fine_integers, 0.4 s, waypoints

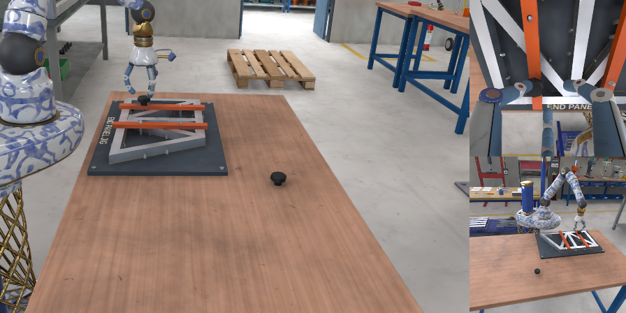R 457 -46 113, 1 1 -100, -99 -17 -1, 57, tips 0 -37 147, 32 18 146, -32 18 146. Base. Camera -667 -1139 604, 76 49 -42, 56 -82 6
45680,-4607,11269,-23969,20150,-14,5736,0,-3653,14668,3220,1819,14649,-3150,1849,14637,0,0,0

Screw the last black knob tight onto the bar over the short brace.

45622,-4643,11296,-23958,20142,-18,5795,0,-3651,14673,3229,1838,14656,-3134,1910,14645,-4329,-5287,-28
